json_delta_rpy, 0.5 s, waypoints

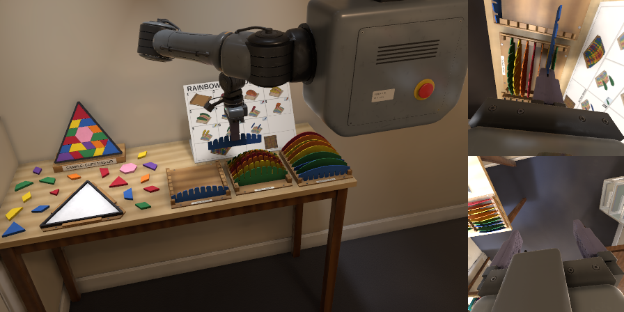R 465 -437 411, 0 0 -100, 0 -100 0, 94. L 435 244 150, 0 0 -100, 100 -1 0, 1. Base. Camera -777 506 840, 83 -18 -53, -23 -97 -4

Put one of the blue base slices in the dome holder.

{"right": {"position": {"x": 0.3, "y": 0.0, "z": -0.3}, "rotation": {"roll": 0.1, "pitch": 0.0, "yaw": 0.0}}, "left": {"position": {"x": 45.6, "y": -69.4, "z": -57.3}, "rotation": {"roll": -0.1, "pitch": -0.1, "yaw": 0.0}, "grip": 0.00}, "base": {"forward": -0.1, "left": 0.2, "turn_left": 0.0}}
